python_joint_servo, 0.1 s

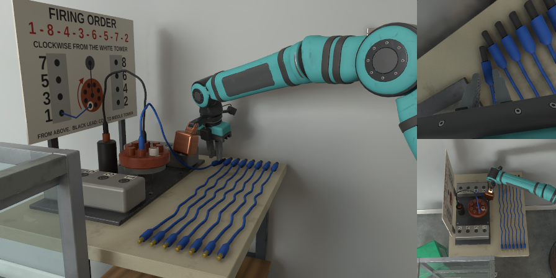R joints 49 27 77 -15 68 -98, 606 -709 836, -9 -27 -96, -81 58 -8, 22. Camera 571 387 1142, 5 -97 -22, -100 -5 0
arm.servo_j([0.853, 0.479, 1.340, -0.269, 1.183, -1.705])
arm.gripper.move(0.022)

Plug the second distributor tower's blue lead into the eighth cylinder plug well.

arm.servo_j([0.855, 0.487, 1.357, -0.269, 1.157, -1.704])
